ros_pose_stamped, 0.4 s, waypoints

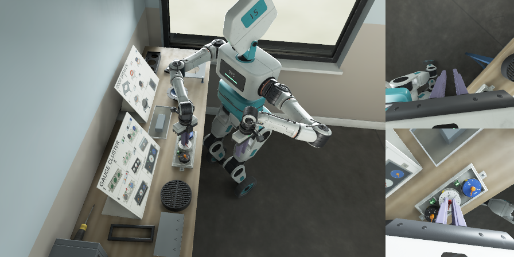R 486 66 53, 1 0 -100, -100 -9 -1, 12. L 335 331 151, 0 0 -100, 100 10 0, 23. Base. Camera 1000 841 1225, -39 -53 -75, -83 56 3
right_pose: {position: {x: 0.4859, y: 0.0660, z: 0.0533}, orientation: {x: -0.739, y: 0.673, z: -0.003, w: 0.003}}
right_gripper: {position: 0.0118}
left_pose: {position: {x: 0.3350, y: 0.3306, z: 0.1514}, orientation: {x: 0.671, y: 0.742, z: 0.001, w: 0.000}}
left_gripper: {position: 0.0229}
base: {forward: 0.0000, left: 0.0000, turn_left: 0.000}

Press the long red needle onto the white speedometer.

right_pose: {position: {x: 0.4852, y: 0.0661, z: 0.0567}, orientation: {x: -0.739, y: 0.673, z: -0.003, w: 0.004}}
right_gripper: {position: 0.0066}
left_pose: {position: {x: 0.3349, y: 0.3303, z: 0.1521}, orientation: {x: 0.671, y: 0.742, z: 0.001, w: 0.001}}
base: {forward: -0.0001, left: -0.0001, turn_left: 0.000}
